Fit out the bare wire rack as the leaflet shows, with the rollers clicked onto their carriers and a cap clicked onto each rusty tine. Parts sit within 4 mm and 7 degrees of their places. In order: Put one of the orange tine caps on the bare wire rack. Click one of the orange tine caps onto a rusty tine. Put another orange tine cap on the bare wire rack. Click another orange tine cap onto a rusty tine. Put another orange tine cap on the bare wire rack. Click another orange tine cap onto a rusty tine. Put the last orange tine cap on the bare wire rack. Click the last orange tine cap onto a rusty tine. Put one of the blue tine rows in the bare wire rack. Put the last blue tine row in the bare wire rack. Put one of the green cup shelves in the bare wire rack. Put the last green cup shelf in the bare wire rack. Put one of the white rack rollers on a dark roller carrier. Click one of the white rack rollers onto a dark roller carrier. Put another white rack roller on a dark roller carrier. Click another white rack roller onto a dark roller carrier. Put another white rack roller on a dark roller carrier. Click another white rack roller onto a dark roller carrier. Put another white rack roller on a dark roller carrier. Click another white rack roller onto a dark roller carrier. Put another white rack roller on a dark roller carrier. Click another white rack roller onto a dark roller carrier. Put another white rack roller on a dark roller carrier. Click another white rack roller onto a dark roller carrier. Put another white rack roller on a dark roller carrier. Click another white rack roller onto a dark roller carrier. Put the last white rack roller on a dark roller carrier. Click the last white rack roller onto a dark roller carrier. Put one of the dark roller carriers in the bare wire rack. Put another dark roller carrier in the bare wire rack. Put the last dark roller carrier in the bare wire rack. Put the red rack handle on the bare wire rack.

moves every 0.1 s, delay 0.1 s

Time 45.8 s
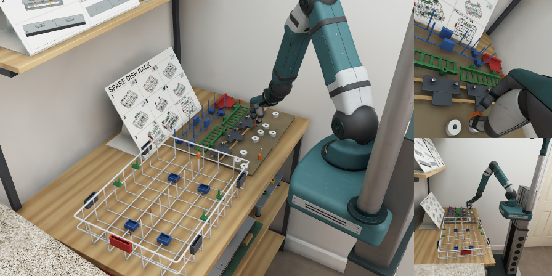C537 R544727582501600500460500592001t516535624i517556626m507545563e571592527

R465487454499488501500
R465487453499487500500
R464488454499486500500
R462491456499486500500
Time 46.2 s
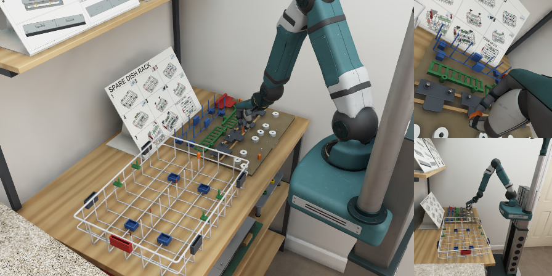C537 R530721564500600501445500583001t516535624i517556626m507545563e566587516

R458494459499486500500
R454496461499485501500
R451498463500485501500
R451500463500485500500
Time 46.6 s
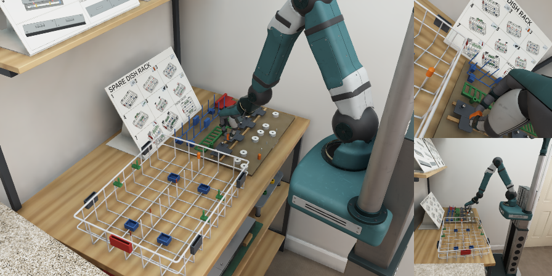C537 R514718548500600500429500570001t516535624i517556626m507545563e561584507

R453500462499486500500
R455500460499486501500t502509498
R457500458500486501500
R459500455500486501500
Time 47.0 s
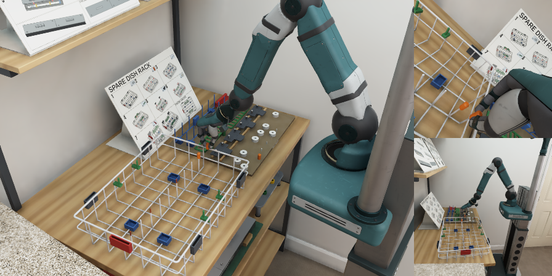C537 R496718534501600500416500554001t516535624i517556626m507545563e553586501

R461500454499487500500
R464500452499487500500
R467500451499487500500
R474505458500489501500
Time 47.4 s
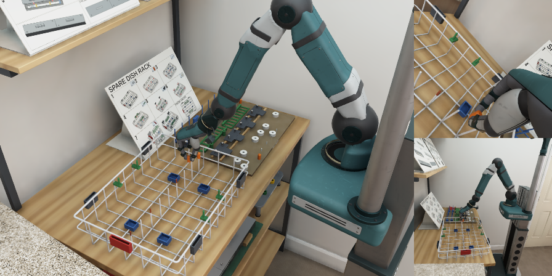C537 R481718516501600500407501537001t517535625i517556626m507545563e547587493

R482514470500493501500
R491517483
R496510492499499500500
hold
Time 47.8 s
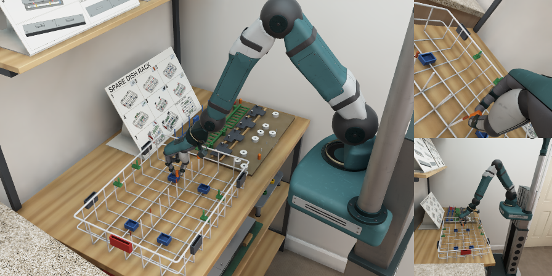C537 R473723504501600500404500527001t517535625i517556626m507545563e540591489

hold
R500500500500500501500
hold
hold
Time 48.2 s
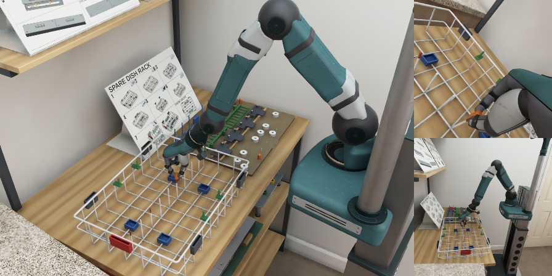C537 R473723503500600500404500526001t517535625i517556626m507545563e540592489

hold
R499500501501499500500
R499500501502498499500
hold
R500500500
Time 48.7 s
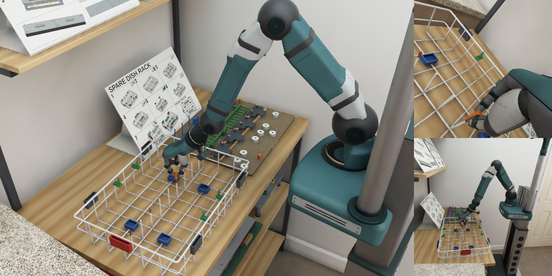C537 R473723504500600501403500525001t517535625i517556626m507545563e539592489

R500500500500500500500
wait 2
R501502500
R501504500
R500505500
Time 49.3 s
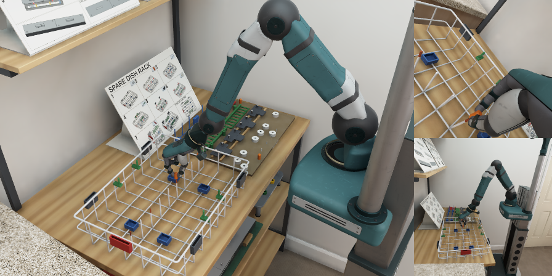C537 R473724504501600501403500524001t517535625i517556626m507545563e539592489

R500504500
R500504500
R500504500t500509497i500492498
hold
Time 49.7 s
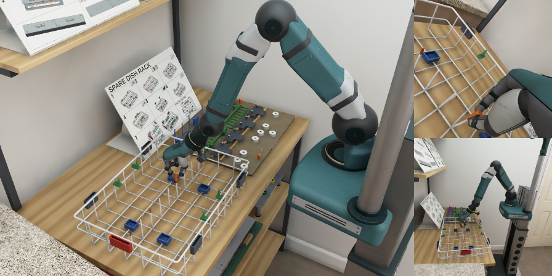C537 R473725504501600501403500524001t517535625i517556626m507545563e538593489

hold
hold
R501503500
R500505501
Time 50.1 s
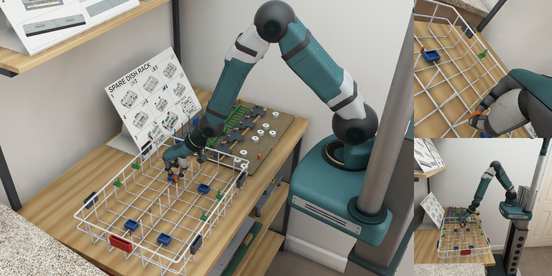C537 R473726504501600501403500524000t517536624i516557626m507545562e537594490

R500506501
R500504500
R500502500t500507498i502490497
hold
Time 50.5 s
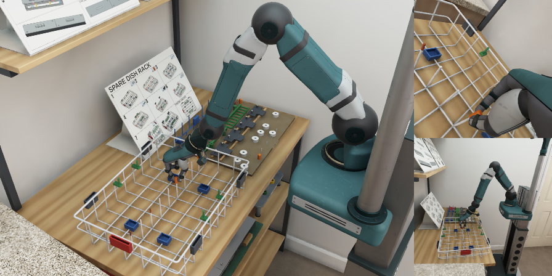C537 R473728504501600501403500525000t517536624i516557626m507545562e536595490

hold
hold
Rt500504499i501495499
Rt500501500i499500500
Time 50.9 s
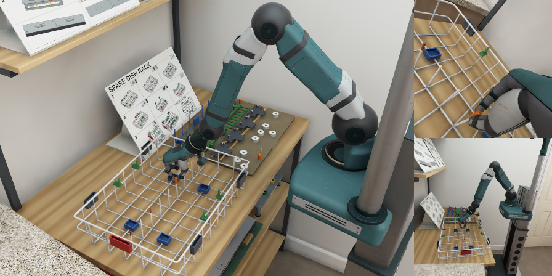C537 R473728504501600501403500524000t517536624i516557626m507545562e536595490

Rt500498500i499502500
Rt500496500i499504500
Rt500494500i500507499m500500502
Rt499495500i500505499m500497504
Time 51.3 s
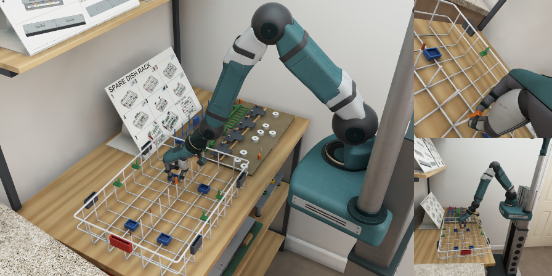C537 R473728504501600501403500524004t517534625i516559627m507545562e536595490

Rt499499500i500502499m500499505
Rm500498505
Rm499500507
R500498500
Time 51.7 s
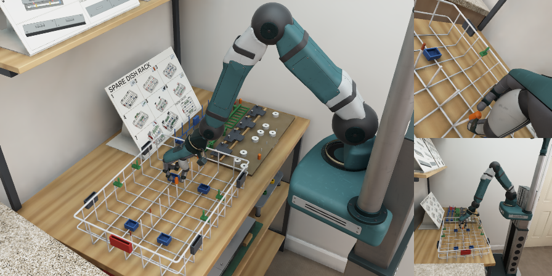C537 R473728504501600501403500524008t516530625i516564625m507543568e536595490

R501494499500500502500m500501504
R502487499501500504500
R502487499501500505500
R501493499m500500501
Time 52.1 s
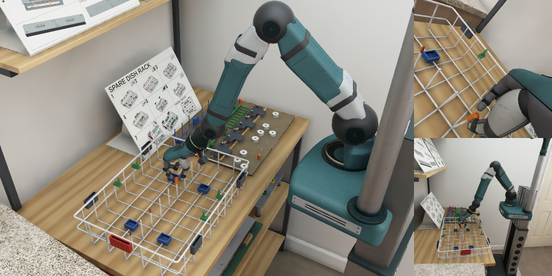C537 R473727504499600502403498525008t516531625i516564625m506543573e538593490

hold
hold
R500500500
Rt499506500i500495500
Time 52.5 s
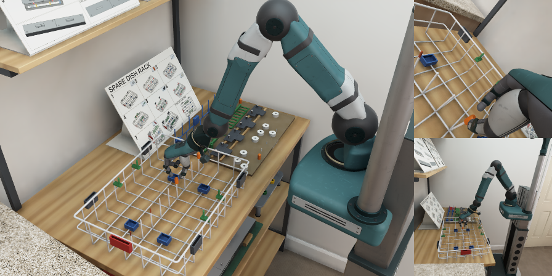C537 R473724503495600503403495525008t516531625i516564625m507543574e539592489

hold
Rt500506500i500495500
Rt500506500i500495500
Rt500505500i501495500
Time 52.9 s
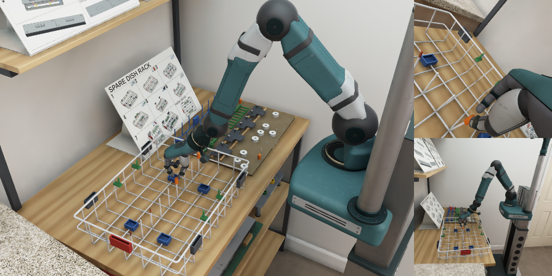C537 R473724503495600503403495525000t515536625i516559626m507543574e539592489

Rt500505500i501494500
Ri501495500
Rt501510497i502491497m500500499
Rt502523490i504478490m500500497
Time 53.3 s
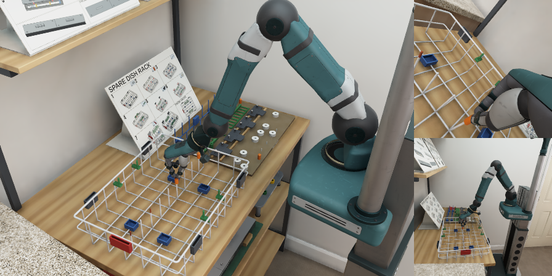C537 R473724503495600503403495525000t515541625i516554626m506543574e539592489

Rt503527488i504475488
R500501500t502518493i502483493m500500497
R500502500t502508497i502492497m500500497
R500504500t501502499i498498499m500500497
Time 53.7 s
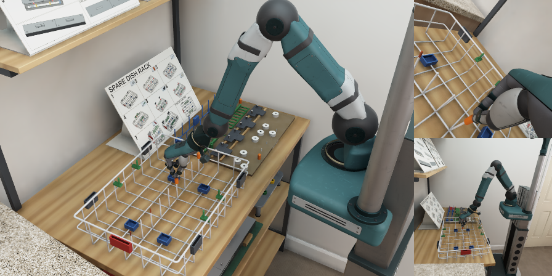C537 R473724503495600503403495525000t514544624i519552626m507543571e539592489

R500505500i496499499m500500497
R500506500m500500497
R500508500t501508497i501491497m500501499
R500509501t503519491i503479490
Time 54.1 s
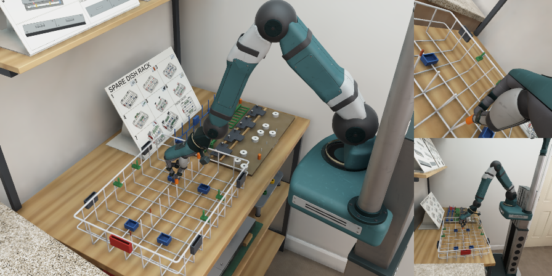C537 R473725503495600503403495525000t514544624i517554626m507543567e538593489

Rt502514494i502484493
R500506501t502508497i501490496m500500501
R500502501t502505499i501493498
R500499501m500499502
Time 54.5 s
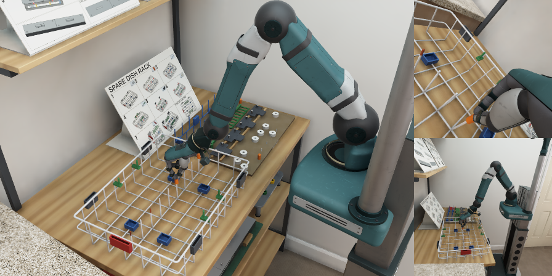C537 R473726503495600503403495525000t514544623i518553626m507544567e537594489

R500497500t502506499
R500496500i500492497m500500502
Rt502507498i500492497
Rt502509497i501491496
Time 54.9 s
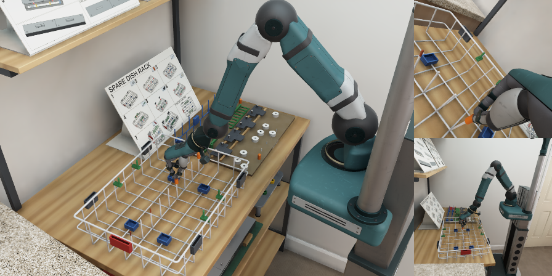C537 R473725503495600502403495525000t514543624i517553626m507543569e538593489

Rt503510496i502490496
Rt503511496i502489496m500500499
R500500501500500499500t503508497i501491497m500499500
R500499501499500496500t502499499i500498498m500500502
R499499501499500495500t502489501i499507500m500500504
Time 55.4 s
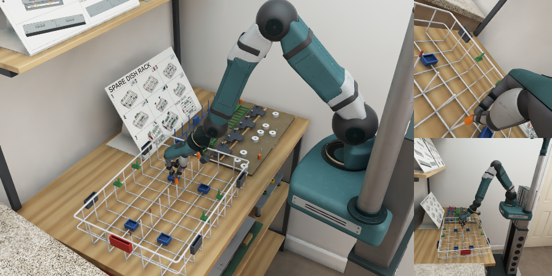C537 R473724503496600502403495525000t513544624i517553626m507544570e538593489

R499499500t502486500i499511500m500500504
R500500500
Rt500494500
R500502500
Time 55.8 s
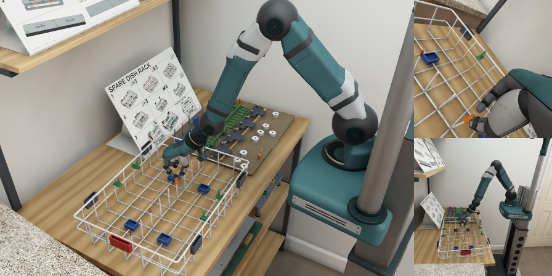C537 R473724503500600501403500524006t515532624i516562625m507543574e539592489

R500504500
R500507500
R500508500
R500508500
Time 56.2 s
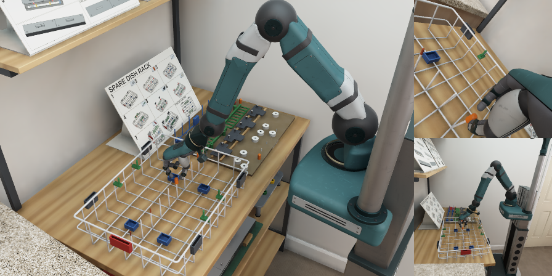C537 R473726503500600501403500524009t515529624i515564625m507543574e538593489

R500508500
R500506500
hold
hold
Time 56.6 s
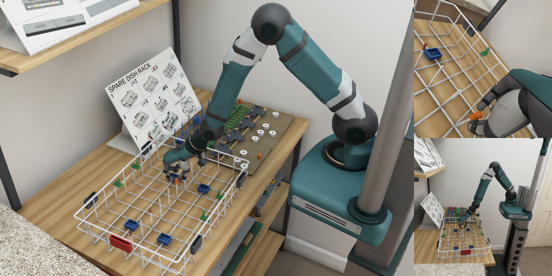C537 R473729503500600501403500524009t515529624i515564625m507543574e536595490

hold
Rt500505500i500496500
hold
Rt500505500i500495500
Rt500504500i500495500
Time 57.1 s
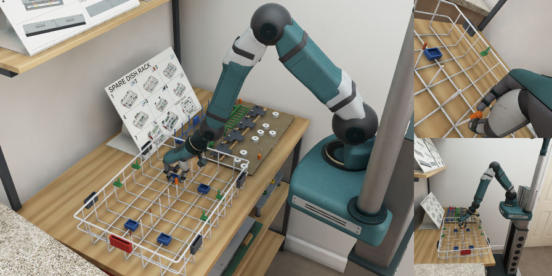C537 R473729503500600501403500524006t515532624i515562626m507543574e535595490

Rt500504500i501495500
Rt500500499i500498500
Rt500501499i500498499m500500499
Rm500500498
hold
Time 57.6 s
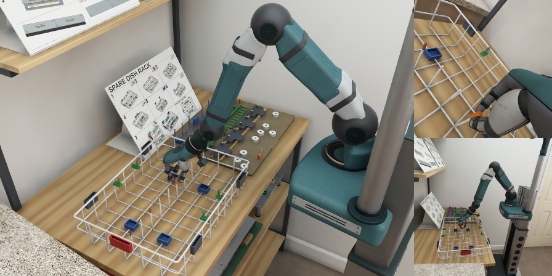C537 R473729503500600501403500524001t515534624i516558626m507543574e536595490

Rm500500498
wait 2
R501499500
R501498500
R500497500
R500497500
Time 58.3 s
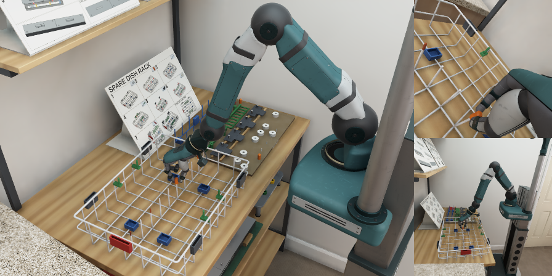C537 R473729503500600501403500524001t515535624i516559626m507544572e536595490

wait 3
Rt500501500i500499500
Rt500501500i500501500
Rt500498500i500502500
Rt500496500i499504500
Rt500493500i499507500m500500501
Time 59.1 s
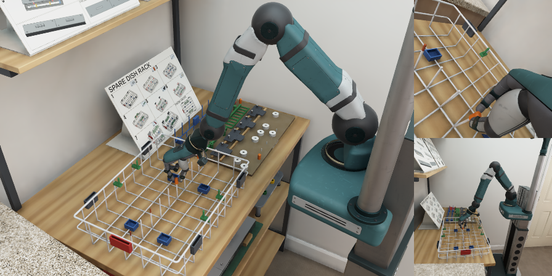C537 R473728503500600501403500524002t515534624i516560626m507544572e536595490

Rt500496500i499505500m500500502
hold
hold
hold
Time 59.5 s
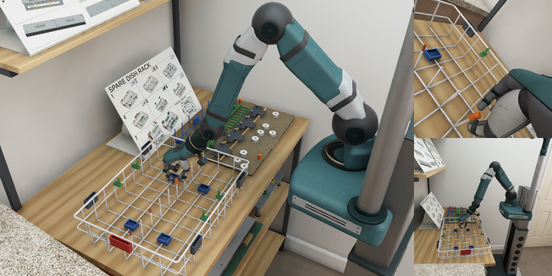C537 R473728503500600501403500524011t515529624i515565626m507544574e536595490

hold
R501487506500501500500
R502476514500503500500m500500501
R504478531500507500500
R507489546500511500500
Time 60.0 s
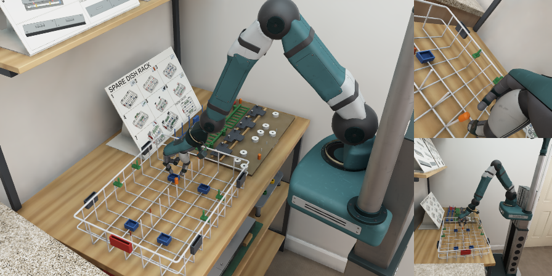C537 R473722507500600502404499527011t515529624i515566626m507544574e540592490

R509495555500513500500
R512496556500513500500
R516496555500512500500
R518496555500512500500
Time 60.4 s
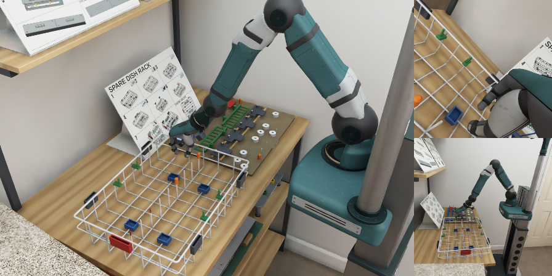C537 R477719528500600501410500544011t515529624i515566626m507544574e544591498

R520496555500512500500
R523496554500512500500
R526496553500512500500
R528495552500512500500
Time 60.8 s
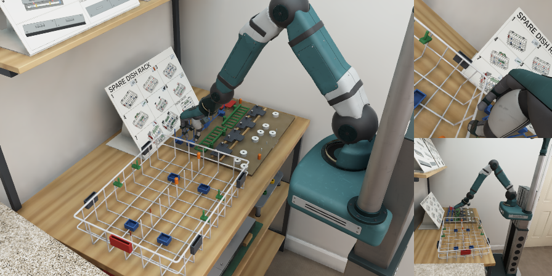C537 R485718549500600500419500559011t515529624i515566626m507544574e548591506

R530496551501512500500
R532496549501512500500
R534496548500512500500
R536496547500512500500
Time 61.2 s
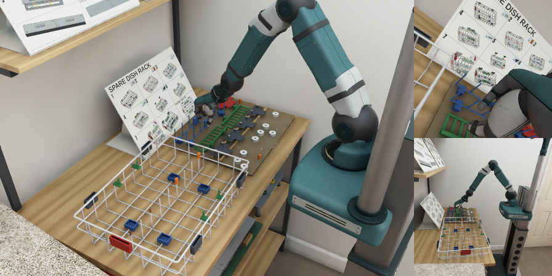C537 R497716569500600500430500572011t515529624i515566626m507544574e554591514

R537497545500511500500
R537498545501511500500
R535501547501511500500
R531505549500510500500
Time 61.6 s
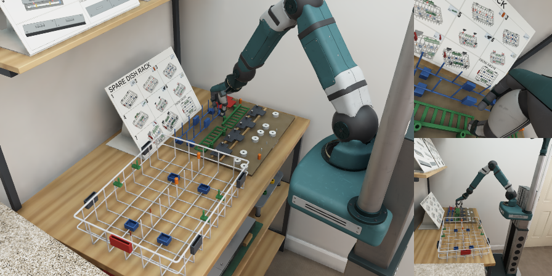C537 R511715587500600501443500582011t515529624i515566626m507544574e560592520

R526510551500509500500
R521513552500508500500
R517516552500507500500
R515517552501506500500
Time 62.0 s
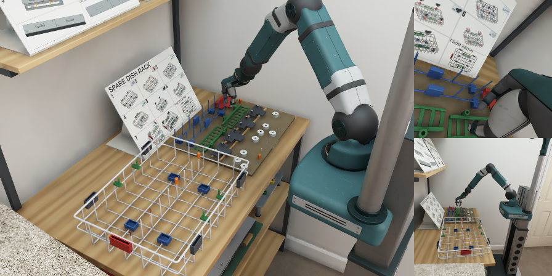C537 R520719608500600500454500589011t515529624i515566626m507544574e563599531

R515518552501506500500
R516518551501506500500
R517518551501506500500
R518518550501506500500
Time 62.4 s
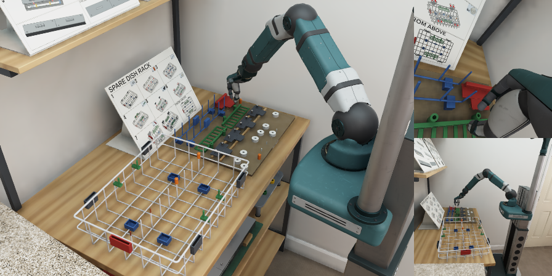C537 R526727629500600499462501592011t515529624i515566626m507544574e565613542

R519517549501506501500
R520517546501506501500
R518514540501505500500
R516511531501503500500
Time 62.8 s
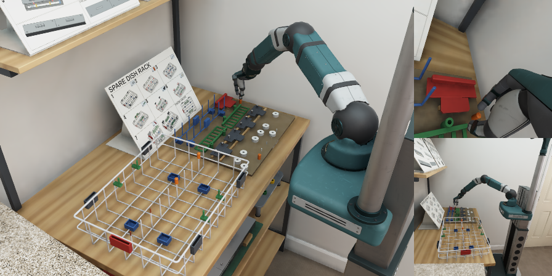C537 R534734648500600499470501595011t515529624i515566626m507544574e568630551

R509506518
R504502507501501500500
R500500501
hold
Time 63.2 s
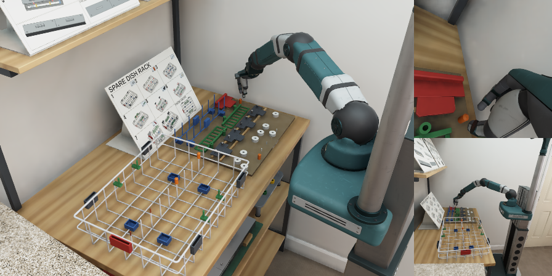C537 R537736655500600500472500596011t515529624i515566626m507544574e570639555

R499501500
R497507499500499500500
R494514497
R495519498
